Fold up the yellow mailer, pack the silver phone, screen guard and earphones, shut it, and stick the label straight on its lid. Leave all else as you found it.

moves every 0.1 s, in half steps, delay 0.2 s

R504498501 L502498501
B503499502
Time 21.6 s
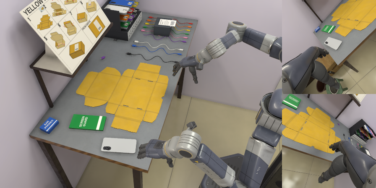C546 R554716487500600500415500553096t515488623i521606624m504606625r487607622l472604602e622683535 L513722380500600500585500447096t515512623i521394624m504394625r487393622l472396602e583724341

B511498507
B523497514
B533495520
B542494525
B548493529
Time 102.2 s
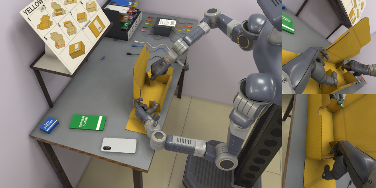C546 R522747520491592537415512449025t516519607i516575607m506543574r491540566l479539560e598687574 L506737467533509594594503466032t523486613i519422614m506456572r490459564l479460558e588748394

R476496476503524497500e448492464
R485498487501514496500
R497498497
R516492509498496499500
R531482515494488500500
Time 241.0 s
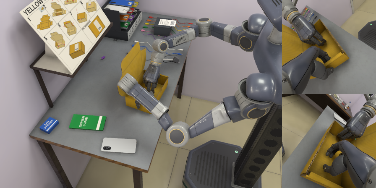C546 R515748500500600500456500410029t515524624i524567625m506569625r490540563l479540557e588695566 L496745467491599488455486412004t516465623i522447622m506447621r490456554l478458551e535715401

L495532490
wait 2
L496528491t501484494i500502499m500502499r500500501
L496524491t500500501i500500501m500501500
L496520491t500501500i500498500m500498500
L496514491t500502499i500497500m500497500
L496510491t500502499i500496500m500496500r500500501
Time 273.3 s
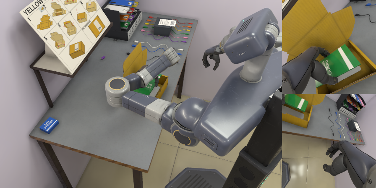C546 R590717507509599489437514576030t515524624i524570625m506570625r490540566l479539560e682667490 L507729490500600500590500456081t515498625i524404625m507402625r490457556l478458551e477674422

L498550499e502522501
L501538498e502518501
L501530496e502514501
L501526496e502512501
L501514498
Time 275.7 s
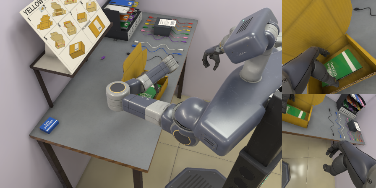C546 R590717507509599489436514576030t515524624i524570625m506570625r490540566l479539560e682667490 L507735491500600500590500456095t515508624i524398625m507398626r490460564l479462558e477678422

L462486414e458496421
L458490407e461496412
L458490409e465496405
L460490409e475494401
L460490409e478496389
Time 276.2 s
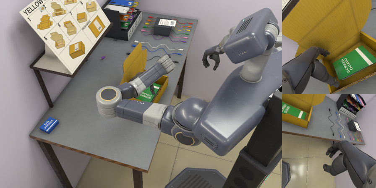C546 R590717507509599489436514576030t515524624i524570625m506570625r490540566l479539560e681667490 L500726475500600500590500456095t515508624i524398625m507398626r490460566l479461559e469674407

L460490409e487498382
L460490409500502500500e500498377
L460492409e513496370
L460490409
L460490409
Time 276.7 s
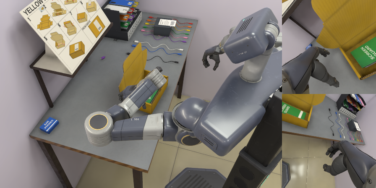C546 R590717507509599489436514576030t515524624i524570625m506570625r490540566l479539560e682667490 L488723450500600500589500455095t515508624i524398625m507398626r490460566l479461559e464673375

L459490411
L458492415e571510371
L450494429e572506394
L436494456500502500500
L423498486
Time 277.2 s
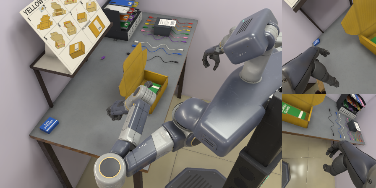C546 R590717507509599489437514576030t515524624i524570625m506570625r490540566l479539560e681667490 L477721426500600500589500455095t515508624i524398625m507398626r490460566l479461559e478675338

L414502510
L408504523e478498527
L405502526499500502500
L407500525
L408502523
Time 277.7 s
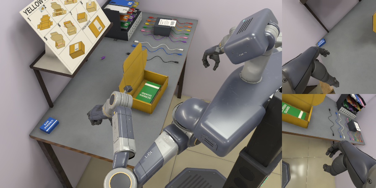C546 R590717507509599489437514576030t515524624i524570625m506570625r490540566l479539560e681667490 L455721423501600500589499454095t515508624i524398625m507398626r490460566l479461559e482677332

L407514525e471508542
L407538527e473518544
L407548527501502502500e473524549
L407546525
L409536526
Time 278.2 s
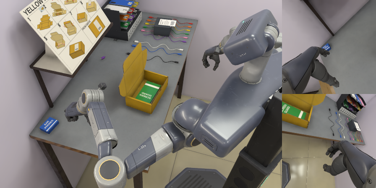C546 R590717507509599489437514576030t515524624i524570625m506570625r490540566l479539560e681667490 L428725430501600500589499454095t515508624i524398625m507398626r490460566l479461559e475679342

L409522526
L411510526
L413502527e476494574
L417498526
L420496523
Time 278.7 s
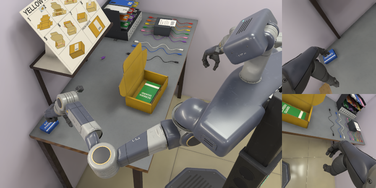C546 R590717507509599489437514576030t515524624i524570625m506570625r490540566l479539560e681667490 L402734437501600500588500453095t515508624i524398625m507398626r490460566l479461559e468684358

L442498519
L474498509
hold
L504496499500502500500
hold
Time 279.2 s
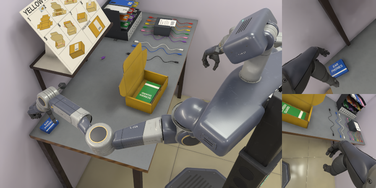C546 R590717507509599489437514576030t515524624i524570625m506570625r490540566l479539560e682667490 L384734442500600500588500453095t515508624i524398625m507398626r490460566l479461559e465683376

L502498501
hold
L500514500t500492500i500509500m500508500
L497540497t500488500i500512500m500511500
L495554496t500491500i500508500m500506500
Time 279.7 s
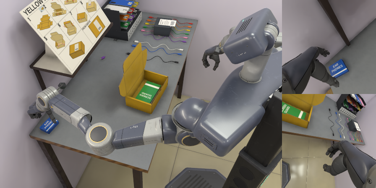C546 R590717507509599489437514576030t515524624i524570625m506570625r490540566l479539560e682667490 L385734442501600500588499452095t515508624i524398625m507398626r490460566l479461559e465683376

L497550497i499500500m500502500l500500499
L498538499t500499500i500502500m500503500l500501500
L501530498t500497500i500502500m500502500l501500500
L502520499t500492500i500504500m500504500r500499498l500500498
Lt500491500i500504500m500503499r500500497l501500497
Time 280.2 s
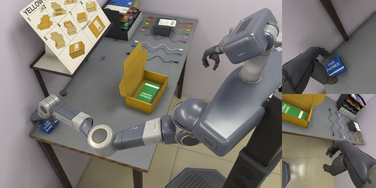C546 R590717507509599489437514576030t515524624i524570625m506570625r490540566l479539560e681667490 L383746442501600500588499452075t515497625i523407626m507407626r490460566l479461559e465690378

Lt500492500i500504500m500504500r500500497l501500497
Lt500505500i500499500m500499500r500500502l500500502
Lm500499500r500500502l500500502
hold
Lr500500501l500500501
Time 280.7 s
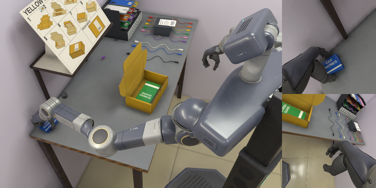C546 R590717507509599489437514576030t515524624i524570625m506570625r490540566l479539560e682667490 L383749442501600500588499452062t515489625i524413626m506412625r490460563l479461557e466691379

hold
L502496499
hold
L502498499
hold
Lt500497500i500503500m500504500
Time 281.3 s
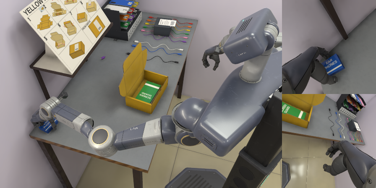C546 R590717507509599489437514576030t515524624i524570625m506570625r490540566l479539560e682667490 L383748442501600500588500452070t515496625i524410626m506411625r490460566l479461559e466691379

Lt500496500i500504500m500505500
Lm500505500
Lt500496500i500504500m500505500
Lt500496500i500504500m500505500
Li500504500m500505500
Lt500496500i500504500m500505500
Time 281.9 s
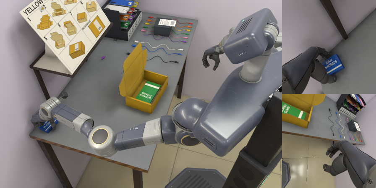C546 R590717507509599489437514576030t515524624i524570625m506570625r490540566l479539560e682667490 L383749442501600500588500452060t515491625i524415626m506417625r490460566l479461559e466691379

Lt500496500i500505500m500505500
Lt500501500i500505500m500500501
Li500505500m500499500
Lt500499500i500501500m500501500
Lt500492500i500501500m500504499r500500499l500500499
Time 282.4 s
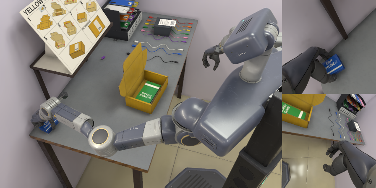C546 R590717507509599489437514576030t515524624i524570625m506570625r490540566l479539560e682667490 L383749442501600500588500452053t515490625i524421626m506421626r490460566l479461559e466691379

L502496499t501488499i500502499m500505499r500500497l501500497
L502490499t501490499
L502482499t500491499i499505499m500506499r500500497e499488498
L505468497r500500497l501500497e496478493
L512456495
L522442490i500505500r500500497
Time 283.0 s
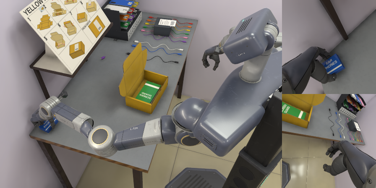C546 R590717507509599489437514576030t515524624i524570625m506570625r490540566l479539560e682667490 L383747442500600500588500452051t516487624i524421625m506422625r490460563l479461557e466690378

L532438484r500500497l500500498
L543456481
L554482480
L567496478r499499498l500499499e513496439
L582498476e520496431
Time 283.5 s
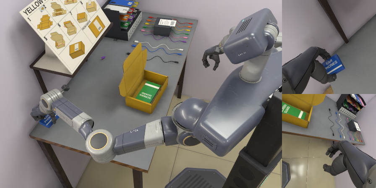C546 R590717507509599489437514576030t515524624i524570625m506570625r490540566l479539560e682667490 L390734439500600500588500452050t515488624i524422626m507423625r491460559l479461553e466684368

L593484475e521490433
L597470476r500499499l500499499e525488436
L597466476e525484443
L596470478e525484449
L596470478t501491499r500498499l500499499e523480457
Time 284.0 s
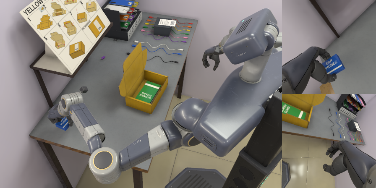C546 R590717507509599489437514576030t515524624i524570625m506570625r490540566l479539560e681667490 L412730433500600500588500452050t515488624i524422626m507423625r490459557l479460552e471682349

L597466476501498498500
L598474477
L597482476
L597490476498500499500e523492471
L596492478e521490477
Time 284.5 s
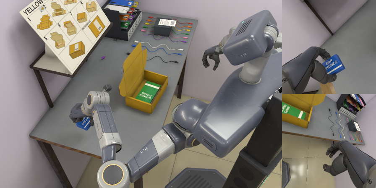C546 R590717507509599489437514576030t515524624i524570625m506570625r490540566l479539560e681667490 L439722426500600501588501453050t516488624i524423626m507423625r490457556l478458550e479678336

L596492478e519486476
L594492479501498498500
L587494496
L576494518
L563496549e440476578
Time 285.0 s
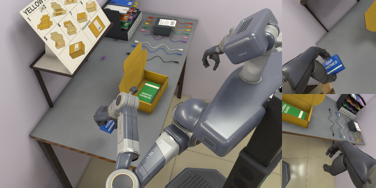C546 R590717507509599489436514576030t515524624i524570625m506570625r490540566l479539560e681667490 L465720420499600500589501454050t516488624i524423626m507423625r490457556l478458550e485676329

L552498573e425472614
L544498586498498499500e425480635
L543498588e442484643
L545498588e461488643
L546498586e479490638
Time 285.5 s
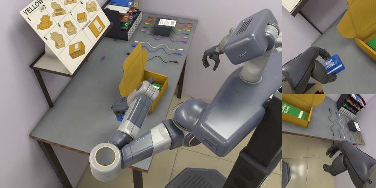C546 R590717507509599489437514576030t515524624i524570625m506570625r490540566l479539560e681667490 L481720435500600500589500455050t516488624i524423626m507423625r490457556l478458550e470671352

L546498586502498499500e494492629
L543500588e506494623
L541504587e513498612
L541506587
L539508586
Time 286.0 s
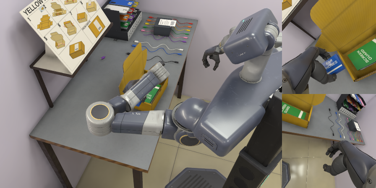C546 R590717507509599489437514576030t515524624i524570625m506570625r490540566l479539560e681667490 L493720459500600500590500457050t516488624i524423626m507423625r490457556l478458550e465668389

L538508586
L538510586e543504589
L535510581e542500577
L521504548502500501500
L507500512
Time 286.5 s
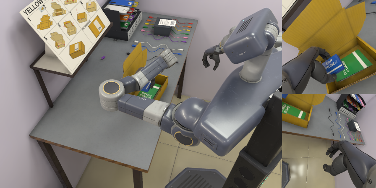C546 R590717507509599489437514576030t515524624i524570625m506570625r490540566l479539560e681667490 L504722484500600499590499456050t516488624i524423626m507423625r490457556l478458550e473670416

hold
hold
hold
L501500498
hold
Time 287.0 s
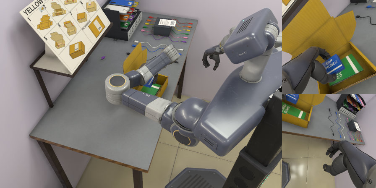C546 R590717507509599489437514576030t515524624i524570625m506570625r490540566l479539560e681667490 L507723491500600500590500456050t516488624i524423626m507423625r490457556l478458550e477670422

L499502496
hold
hold
L501498498
hold
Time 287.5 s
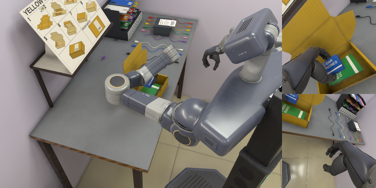C546 R590717507509599489437514576030t515524624i524570625m506570625r490540566l479539560e682667490 L507724491500600500590500456050t516488624i524423626m507423625r490457556l478458550e477670422

L501514498
L501542498
L501560498
L501558498e505528506
L501548498e505518506
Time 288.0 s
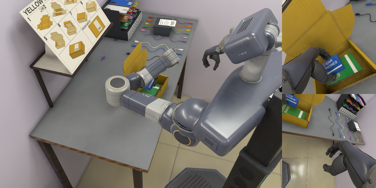C546 R590717507509599489437514576030t515524624i524570625m506570625r490540566l479539560e681667490 L507730491500600500590500456050t516488624i524423626m507423625r490457556l478458550e477673422

L501536498
L499528496
L499524496
L499516498
L501508498
